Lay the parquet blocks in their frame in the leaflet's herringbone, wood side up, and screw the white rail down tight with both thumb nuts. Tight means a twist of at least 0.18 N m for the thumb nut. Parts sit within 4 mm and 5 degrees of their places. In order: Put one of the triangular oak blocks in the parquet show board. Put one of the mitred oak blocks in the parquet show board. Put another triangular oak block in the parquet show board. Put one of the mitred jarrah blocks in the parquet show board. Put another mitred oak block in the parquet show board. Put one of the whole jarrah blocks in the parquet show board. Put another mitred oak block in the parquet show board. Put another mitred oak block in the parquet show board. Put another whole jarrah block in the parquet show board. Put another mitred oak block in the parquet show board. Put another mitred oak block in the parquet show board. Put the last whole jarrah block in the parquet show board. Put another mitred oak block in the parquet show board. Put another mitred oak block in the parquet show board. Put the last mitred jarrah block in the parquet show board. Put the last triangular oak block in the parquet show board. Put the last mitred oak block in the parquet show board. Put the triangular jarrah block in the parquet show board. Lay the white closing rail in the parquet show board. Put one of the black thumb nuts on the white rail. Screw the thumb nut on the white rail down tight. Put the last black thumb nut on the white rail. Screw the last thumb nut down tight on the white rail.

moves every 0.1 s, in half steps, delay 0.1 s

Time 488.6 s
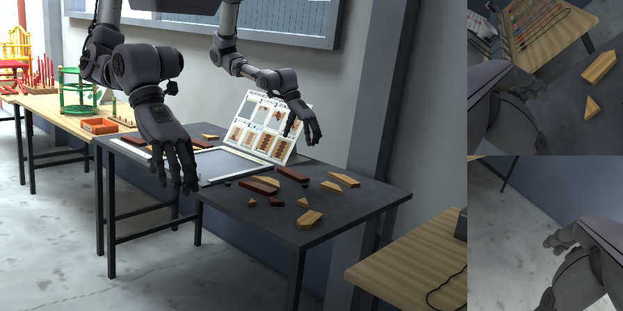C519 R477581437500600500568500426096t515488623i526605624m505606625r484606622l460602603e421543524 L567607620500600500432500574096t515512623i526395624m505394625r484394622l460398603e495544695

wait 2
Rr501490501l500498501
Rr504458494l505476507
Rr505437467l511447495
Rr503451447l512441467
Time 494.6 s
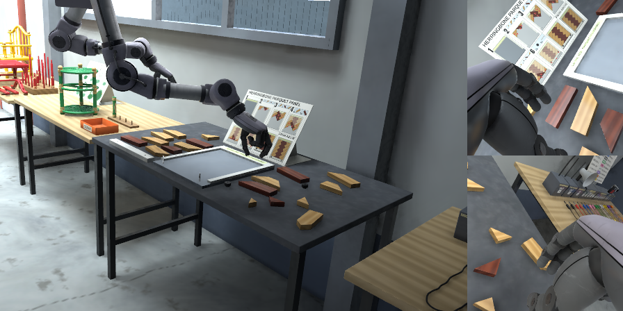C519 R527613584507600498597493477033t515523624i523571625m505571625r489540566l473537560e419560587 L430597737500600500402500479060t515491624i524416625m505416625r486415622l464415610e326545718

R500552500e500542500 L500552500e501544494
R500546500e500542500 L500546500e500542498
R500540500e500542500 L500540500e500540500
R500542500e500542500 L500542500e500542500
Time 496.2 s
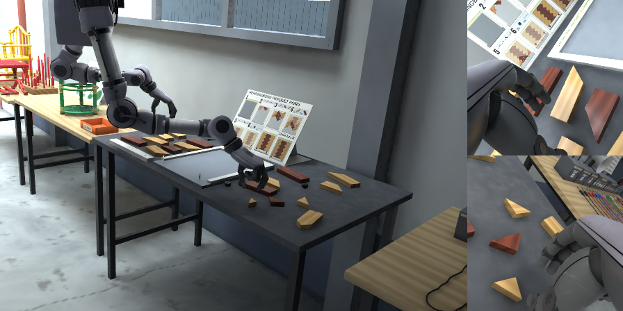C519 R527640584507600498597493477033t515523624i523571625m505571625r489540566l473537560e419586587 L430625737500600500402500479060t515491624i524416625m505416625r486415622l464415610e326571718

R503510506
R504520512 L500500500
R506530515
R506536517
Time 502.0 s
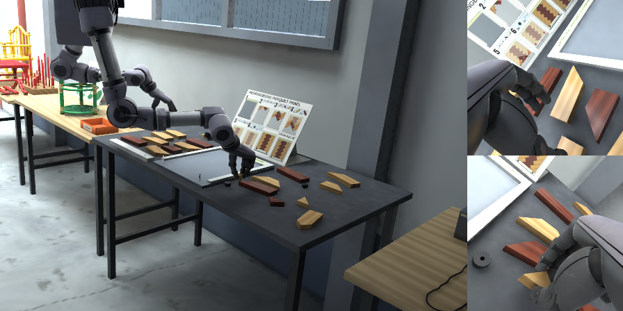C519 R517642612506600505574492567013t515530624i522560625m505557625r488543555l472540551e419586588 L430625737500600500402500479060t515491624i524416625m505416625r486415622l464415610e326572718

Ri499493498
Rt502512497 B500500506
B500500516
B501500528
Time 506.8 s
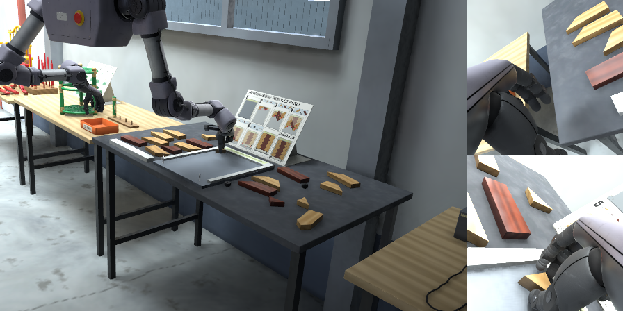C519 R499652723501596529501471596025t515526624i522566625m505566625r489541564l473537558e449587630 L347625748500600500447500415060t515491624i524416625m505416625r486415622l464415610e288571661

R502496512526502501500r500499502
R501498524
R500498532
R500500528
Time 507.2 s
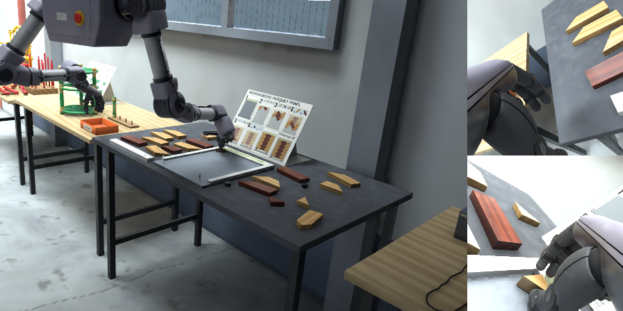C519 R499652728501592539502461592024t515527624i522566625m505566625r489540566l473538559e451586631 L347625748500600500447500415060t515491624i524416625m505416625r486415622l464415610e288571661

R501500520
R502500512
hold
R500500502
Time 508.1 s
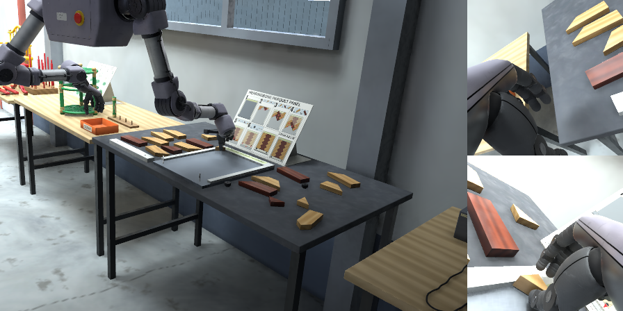C519 R499650731501592539502461592024t515527624i522566625m505566625r489540566l473538559e451586633 L347625748500600500447500415060t515491624i524416625m505416625r486415622l464415610e288572661

R503446492480502501500t500499500i500502500m500502500
R514456472482508500500t500495500i501506500m500506500
R531476445490514499500t500491500i501509500m500509500
R546486417492520501500t500489500i501510500m500510500
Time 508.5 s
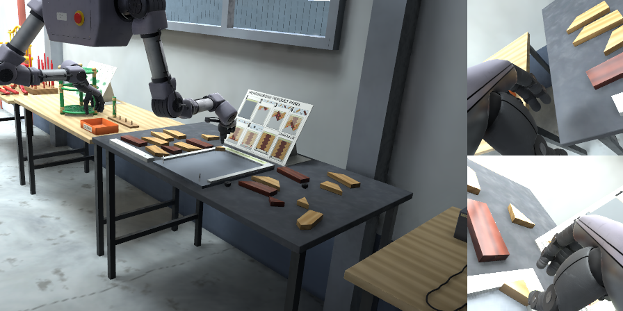C519 R502641724502596528507472596035t515522624i523572625m505572625r489540566l473538559e449587628 L347625749500600500447500415060t515491624i524416625m505416625r486415622l464415610e288571661

R556484402492524501500t500489500i501510500m500510500
R559484397492526501500t500492500i501507500m500508500
R563486393492528501500
R561492393494528501500
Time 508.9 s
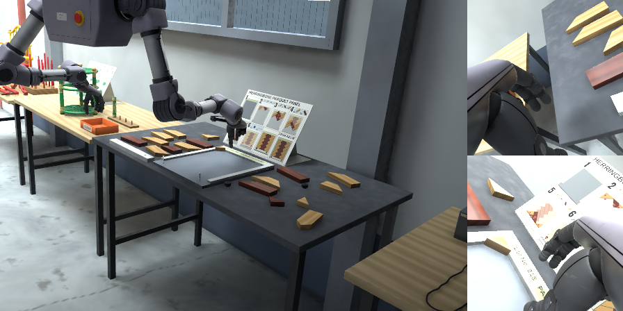C519 R515638702506598521525478594056t515511624i524582625m505583625r489540566l473538559e455584608 L347625748500600500447500415060t515491624i524416625m505416625r486415622l464415610e288571661

R563494393494528501500
R563498393492528503500
R562500391492528503500
R561504395492528503500
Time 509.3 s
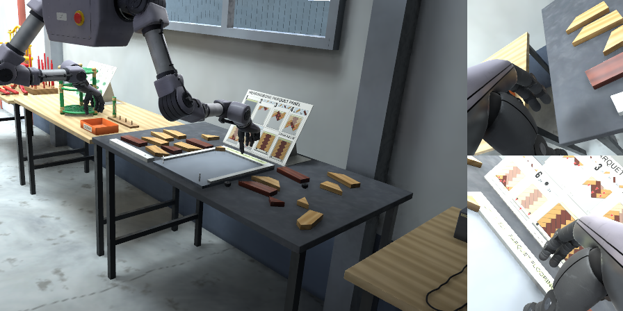C519 R528637678508599515545483588057t515511624i524582625m505583625r489540566l473538559e463576589 L347625748500600500447500415060t515491624i524416625m505416625r486415622l464415610e288571661

R561508395492528503500
R563510393492528503500
R559512397493526505500
R554514406495524505500
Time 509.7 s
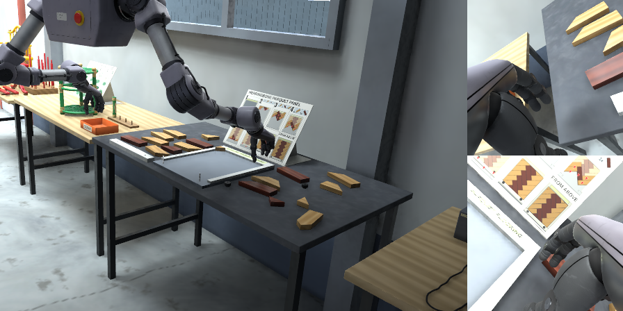C519 R541639655507599509562489578057t515511624i524582625m505583625r489540566l473538559e470565577 L347625748500600500447500415060t515491624i524416625m505416625r486415622l464415610e288571661

R550514417494522503500
R536512439496516503500
R521508463498510500500
R510504483498506500500
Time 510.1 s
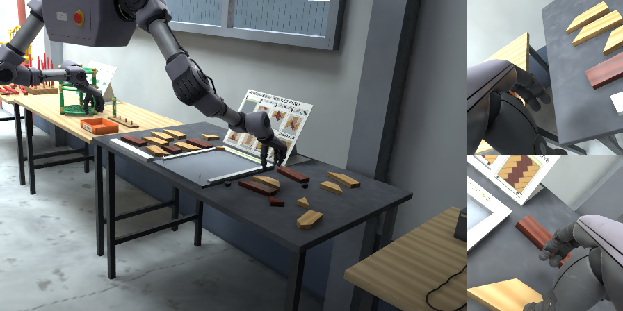C519 R549641642505600506571492570057t515511624i524582625m505583625r489540566l473538559e474560574 L347625748500600500447500415060t515491624i524416625m505416625r486415622l464415610e288571661

hold
hold
hold
R497522496
R495542493
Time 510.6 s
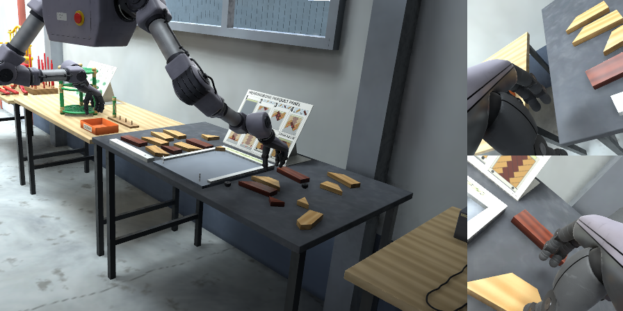C519 R550642641505600505572493569057t515511624i524582625m505583625r489540566l473538559e473561575 L347625748500600500447500415060t515491624i524416625m505416625r486415622l464415610e288571661

R495550495
R498546498
R500540500
R500532500t500503500i500498500m500499500
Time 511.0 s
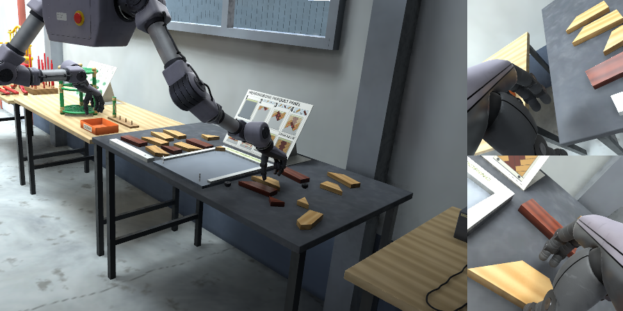C519 R549652640505600505572493569057t515511624i524582625m505583625r489540566l473538559e470567581 L347625748500600500447500415060t515491624i524416625m505416625r486415622l464415610e288572661

R500522500i500499500
R500514500t501508500i500497500m500497500r500500499l500500499
Rt500503500r500501500l500500501
Rt500504500i500495500m500495500r500501500l500500501
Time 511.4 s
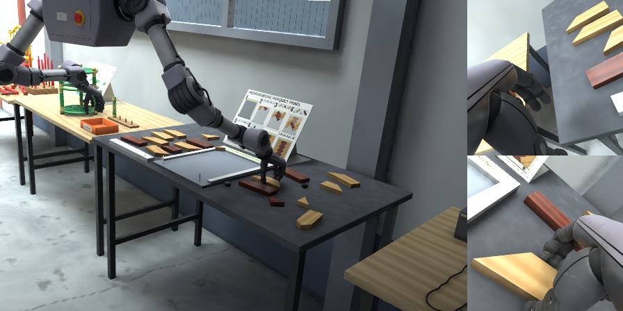C519 R549656640505600505572493569050t515516625i524580625m505581625r489540566l473538559e470569583 L347625748500600500447500415060t515491624i524416625m505416625r486415622l464415610e288572661

Rt500498500i500495500m500495500
Ri500501500m500495500r500499500
Rt500505499i500499500m500499500l500500499
Rt501515498i500495499m500498499r500500498l500500498
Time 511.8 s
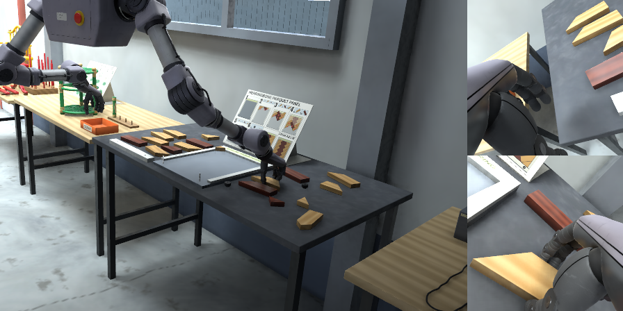C519 R549656640505600505572493569048t515514625i523578625m505577625r489540566l473538560e470569583 L347625748500600500447500415060t515491624i524416625m505416625r486415622l464415610e288572661

Rt501521496i499491499m500494498r500500497l500500497
Rm500492498r500500497
R500490500t502519497i499490499m500490498r500500497l500500498
R500478500t502518497r500500497l500500498
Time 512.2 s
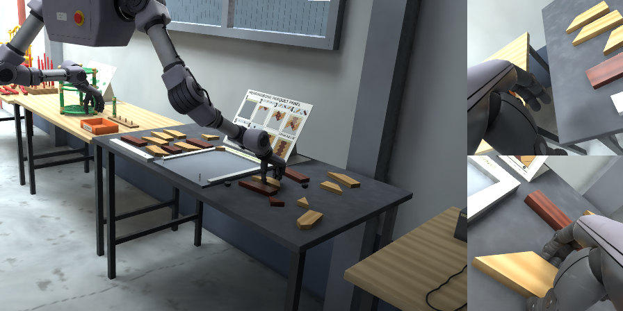C519 R549656640505600505572493569045t515518624i523578625m505578625r489540563l473538557e470569583 L347625748500600500447500415060t515491624i524416625m505416625r486415622l464415610e288572661

R502462500r500500497l500500498
R497450504m500491498r500500497l500500498
R483456524500492500500
R464474551500484500500r500501498l500501498
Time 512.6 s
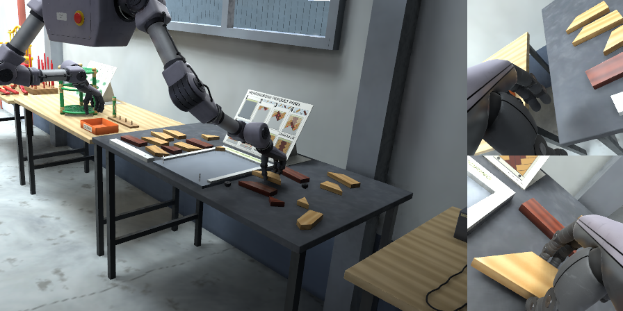C519 R548647641506600505572493569044t515518624i523577625m505577625r489540559l473538554e471564577 L347625748500600500447500415060t515491624i524416625m505416625r486415622l464415610e288571661

R446478582500478500500
R434476599500472502500
R429478606500468502500r500501499l500501498
R429480606500468500500
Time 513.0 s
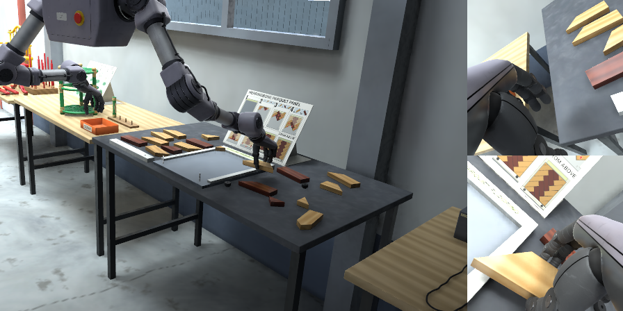C519 R536643658504600505558493581044t515518624i523577625m505577625r488541557l473539553e467570582 L347625748500600500447500415060t515491624i524416625m505416625r486415622l464415610e288572661

R431486604500470500500
R429490606500470502500r500501499l500501499
R429494608500468502500
R431496606500468502500
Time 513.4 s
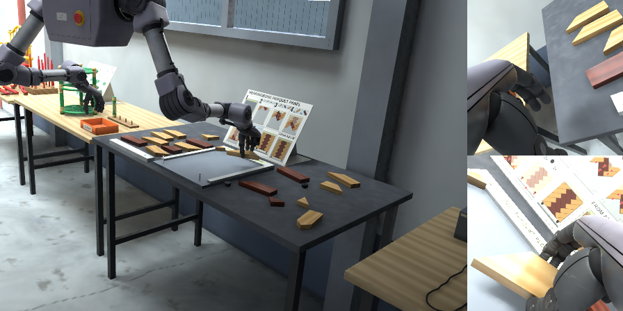C519 R521640681503600506538493592044t515518624i523577625m505577625r488542556l472540551e458581598 L347625748500600500447500415060t515491624i524416625m505416625r486415622l464415610e288572661

R431502604500470502500
R429506606502470500500
R436508597502472500500
R446508580500476500500
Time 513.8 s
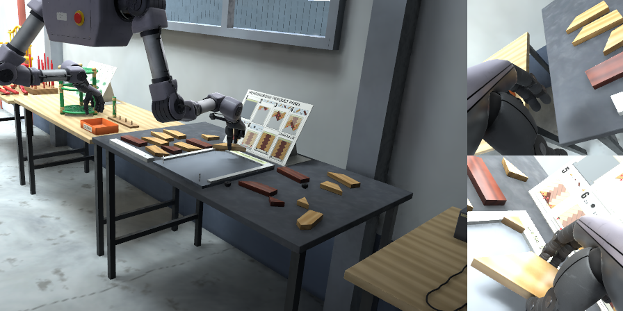C519 R506641704502600507516493598044t515518624i523577625m505577625r488543556l472540550e449587619 L347625748500600500447500415060t515491624i524416625m505416625r486415622l464415610e288572661

R461508558500482500500
R473506540500488502500
R488504518
hold
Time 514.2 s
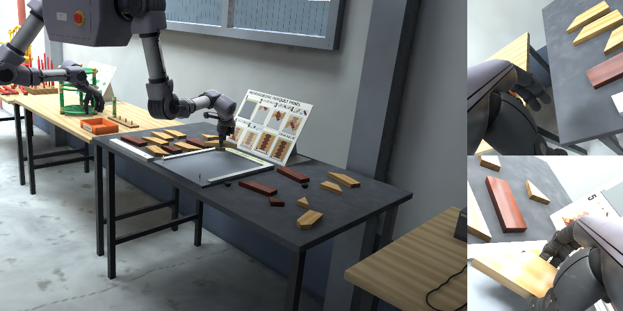C519 R498642715501600507504493600044t515518624i523577625m505577625r488543556l472540550e446587628 L347625748500600500447500415060t515491624i524416625m505416625r486415622l464415610e288572661

hold
hold
hold
R500520502
R500540502
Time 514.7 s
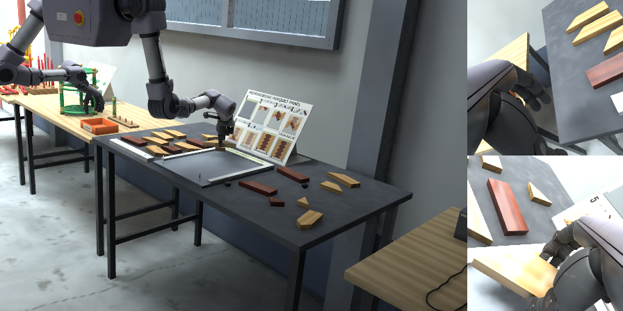C519 R498643716501600507504493600044t515518624i523577625m505577625r488543556l472540550e446587629 L347625748500600500447500415060t515491624i524416625m505416625r486415622l464415610e288571661

R500544502
R502534500t502514498i499493499m500493499
R502526500t501505500i500498500m500498500
R500518500t500499500i500501500m500501500
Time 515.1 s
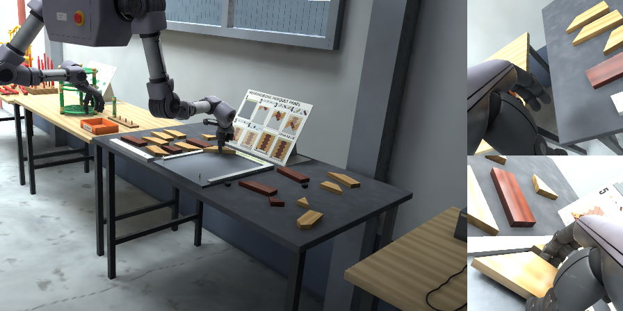C519 R499651716500600507505493600045t515517624i523577625m505577625r488543556l472540550e447587631 L347625748500600500447500415060t515491624i524416625m505416625r486415622l464415610e288572661

hold
R500500500502500500500i500501500m500501500
R499496496516498498500t500500499i500501500m500501500
R499492492528498498500t500498500i500503500m500503500
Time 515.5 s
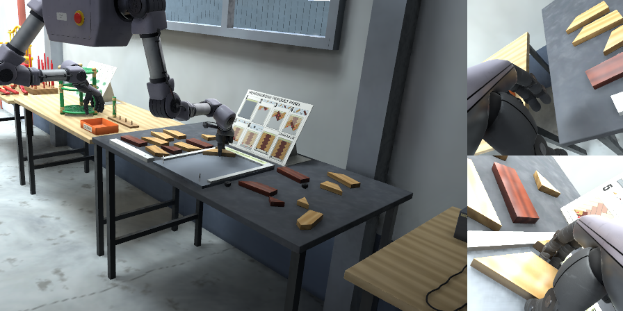C519 R499653716501600509504491599048t515516624i523579625m505579625r488543556l472540550e447587629 L347625748500600500447500415060t515491624i524416625m505416625r486415622l464415610e288571661

R499492492532500500500t500496500i500504500m500504500
R500494498530500500500t500496500i500503500m500503500r500500501l500500501
R502496512518500500500i500501500m500501500r500499505l500499504
R501498522i500499500m500499500r500497506l501498506
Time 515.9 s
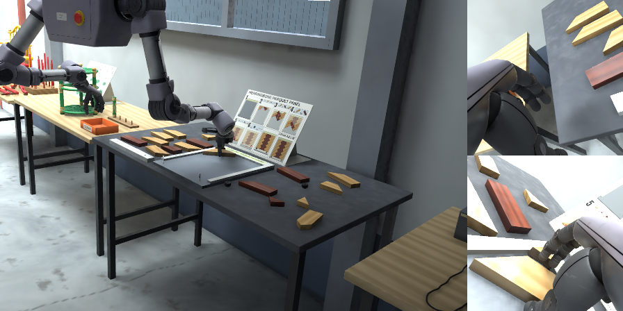C519 R498651716501595530503470595056t515512624i524583625m505583625r488543557l472540551e448587622 L347625748500600500447500415060t515491624i524416625m505416625r486415622l464415610e288571661

R502498528r500498506l501498506
R501500524
R500500516
R499500510
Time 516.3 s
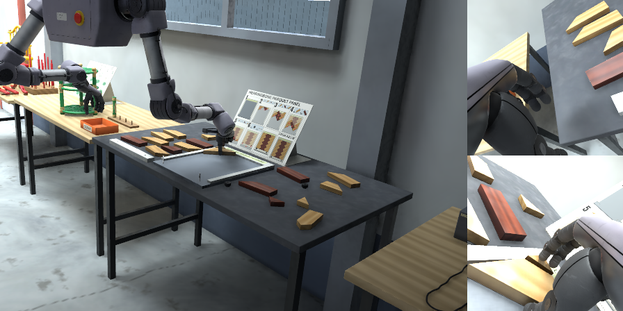C519 R499651721501595531503469595056t515511624i524582625m505582625r489540563l473538558e448587627 L347625748500600500447500415060t515491624i524416625m505416625r486415622l464415610e288572661

hold
R500500502
hold
hold
R500490498
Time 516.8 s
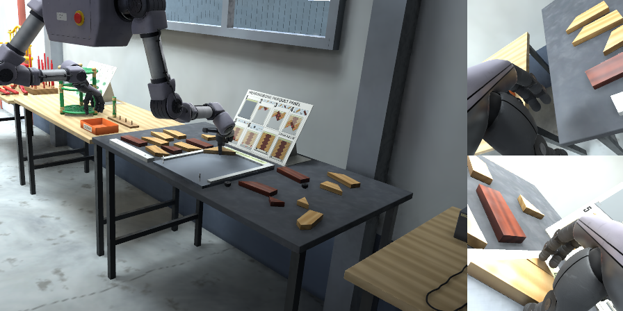C519 R499651722501595531503469595056t515511624i524582625m505582625r489540564l473538558e448587627 L347625748500600500447500415060t515491624i524416625m505416625r486415622l464415610e288572661

R499478496498500500500
R499462496488500500500
R501448490480498501500t500502500i500498500m500498500r500500503l500500502
R507458465484486500500t500505500i500495500m500495500
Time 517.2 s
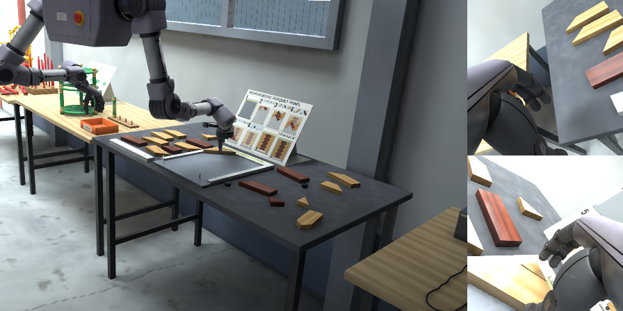C519 R498643721501597524503476597055t515511624i524581625m505581625r489540564l473538558e447587626 L347625748500600500447500415060t515491624i524416625m505416625r486415622l464415610e288571661

R515476431490472499500t500505500m500495500r500500502
R521484398494458501500t500501500i500499500m500499500
R523484380496448501500t500506500i500497500m500497500r500500499l500500499
R525484370496442501500t500501500i500499500m500499500r500500499l500499500
